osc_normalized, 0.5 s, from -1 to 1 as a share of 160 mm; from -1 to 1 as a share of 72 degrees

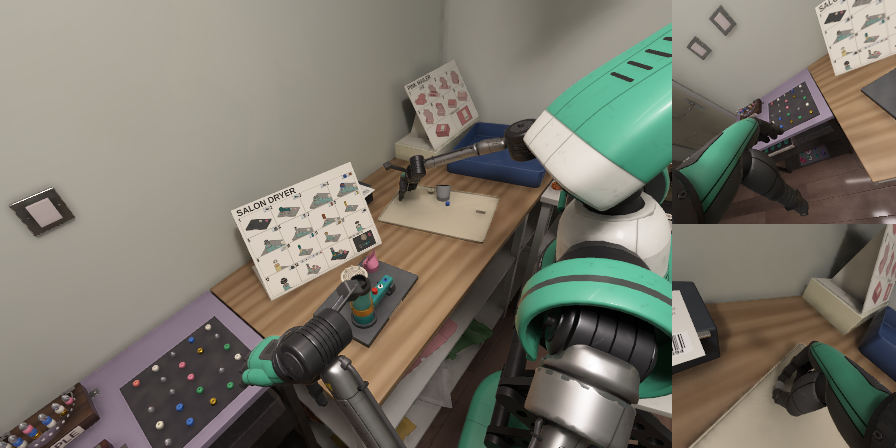R 655 -488 21, 24 10 -97, 38 -93 0, 3, tips 15 33 124, 16 58 126, 6 44 69, -10 40 61, -21 40 55. L 445 429 278, 0 0 -100, -100 0 0, 96, tips 15 12 123, 21 -106 124, 4 -106 125, -13 -107 122, -28 -104 102. Base. Camera 164 602 799, 49 -64 -59, -84 -52 -15

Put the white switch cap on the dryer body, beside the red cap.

[-0.073, 0.243, 0.260, -0.001, 0.000, 0.057, 1.00, 0.000, 0.000, 0.000, 0.000, 0.000, 0.000, 0.000, 0.001, -0.021, 0.001, 0.005, -0.019, -0.002, 0.008, -0.014, 0.000, 0.000, 0.000, 0.000, 0.000, 0.000, -1.00, 0.000, 0.000, 0.000, 0.000, 0.000, 0.000, 0.000, 0.000, 0.000, 0.000, 0.000, 0.000, 0.000, 0.000, 0.000, 0.000, 0.000, 0.000]
